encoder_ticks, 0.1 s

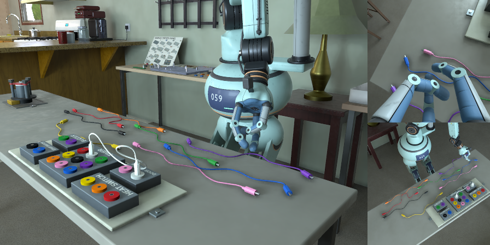R joints -43 40 130 19 -34 120, 358 330 802, 50 32 -80, -4 -92 -39, 23, tips 0 28 103, 14 8 147, -13 8 146. Torso joints 271. Base. Camera 977 730 1068, -67 -68 -28, -71 70 -1
1564,2508,3523,2259,1660,3411,23,0,28,103,14,8,147,-13,8,146,271,0,0,2048

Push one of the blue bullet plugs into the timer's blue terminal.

1547,2519,3520,2236,1661,3546,24,0,28,102,14,8,146,-13,8,147,271,0,0,2048
